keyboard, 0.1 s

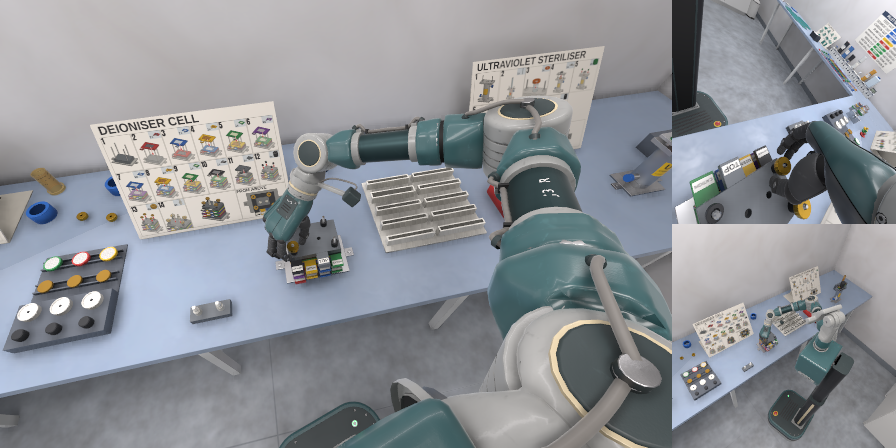R -94 584 344, 0 100 1, -69 1 -72, 32, tips 16 24 124, 24 71 125, 7 71 125, -10 41 61, -21 39 57. Base. Head -27 55. Camera 714, 0 82 57, 100 0 0

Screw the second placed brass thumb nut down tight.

> q11 x2 thumb -1 0 0 middle 0 -1 0
